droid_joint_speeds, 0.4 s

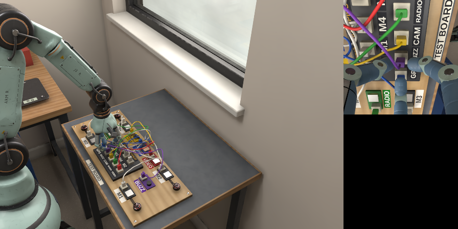R joints 16 4 135 6 31 -150, 289 -86 77, 0 1 -100, -63 77 1, 24, tips 0 -19 147, 17 9 147, -19 11 148. Torso joints 228. Base. Camera -310 -828 934, 64 46 -61, 59 -81 0

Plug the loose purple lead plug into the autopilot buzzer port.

[0.02, 0.02, -0.02, 0.00, 0.00, -0.02, 0.93, 0.000, 0.015, 0.000, -0.012, -0.008, 0.000, 0.012, -0.008, -0.001, 0.000, 0.000, 0.000, 0.000]
